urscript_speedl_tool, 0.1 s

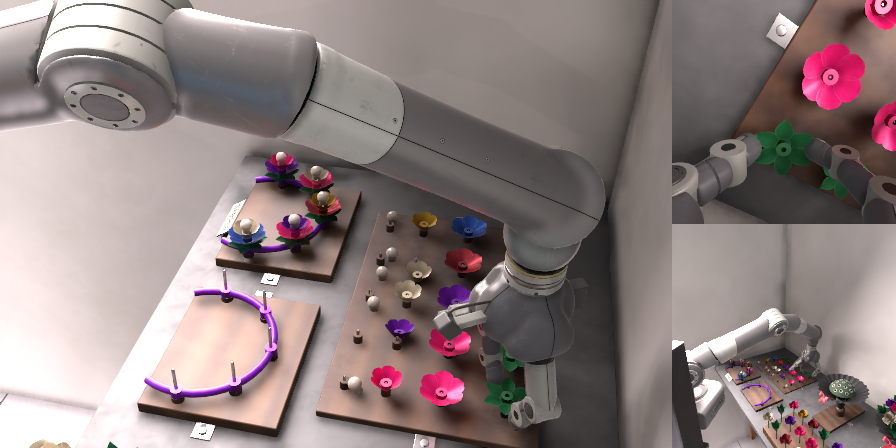R 192 713 619, -1 100 3, -29 -3 96, 38, tips 0 -32 176, 30 117 164, 0 29 178, -30 118 162. Base. Camera 1565, 0 61 79, 100 0 0

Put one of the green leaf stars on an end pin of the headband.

speedl(in_tool([0.160, 0.061, -0.052, 0.00, 0.00, 0.00]), a=5)
rq_move(216)
set_thumb([0.000, 0.000, 0.000])
set_index([0.000, -0.036, 0.029])
set_middle([0.000, 0.000, 0.000])
set_ring([0.000, -0.031, 0.023])
set_base([0.000, 0.000, 0.00])
